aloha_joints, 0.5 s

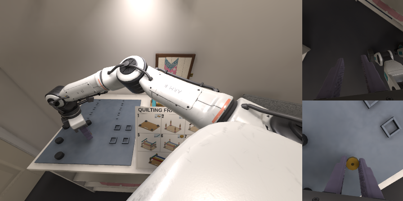R joints 96 -3 -122 50 -63 70 137, 570 -13 68, 1 0 -100, -100 1 -1, 26. L joints 84 86 -70 128 99 -101 -141, 319 360 202, 0 0 -100, -8 -100 0, 37. Torso joints 392. Base. Head -43 40. Camera 132 -57 550, 56 -52 -64, -68 -73 0
[1.462, 1.493, -1.214, 2.240, 1.723, -1.768, -2.456, 0.29, 1.680, -0.054, -2.132, 0.866, -1.103, 1.221, 2.384, 0.21, 0.392, 0.000, 0.000, 0.000, -0.749, 0.700]

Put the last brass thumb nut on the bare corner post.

[1.461, 1.493, -1.215, 2.241, 1.722, -1.768, -2.455, 0.29, 1.923, 0.291, -2.148, 1.321, -1.099, 1.232, 2.312, 0.00, 0.392, 0.000, 0.000, 0.000, -0.748, 0.700]
